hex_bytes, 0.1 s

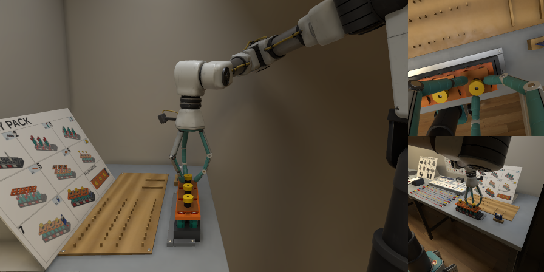R -34 256 619, 0 100 0, 64 0 77, 32, tips 0 -22 199, 19 11 200, -20 11 200. Base. Camera 351, 1 21 98, 100 -5 0

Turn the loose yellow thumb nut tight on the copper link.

8017FF80D80180081BE04800800800800800800800800800800800800
